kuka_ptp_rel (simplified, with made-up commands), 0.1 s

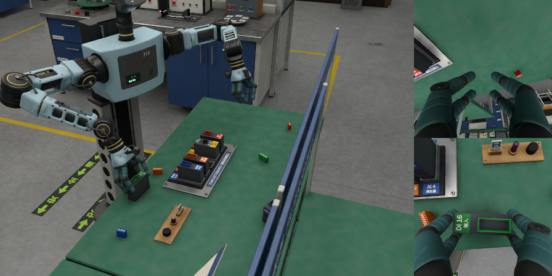R joints -23 103 2 129 69 -42 124, 438 -303 57, 43 15 -89, 32 -95 0, 83, tips 20 -49 131, 19 50 132, -19 48 132, -19 -45 132. L joints 98 83 -92 129 -102 75 132, 453 296 161, 40 -4 -91, 10 99 0, 25, tips 19 21 131, 19 -20 131, -19 -20 131, -19 20 131. Torso joints 647. Base. Camera 1375 -932 939, -58 61 -54, 73 68 -1

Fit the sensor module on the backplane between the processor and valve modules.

R: PTP_REL {A1 0.68, A2 0.01, A3 -0.25, A4 0.13, A5 0.40, A6 -0.29, A7 -0.18}
R: GRIP(68.0)
R: SET_ring({ring_x 0.0, ring_y -1.8, ring_z 1.0})
L: GRIP(25.7)
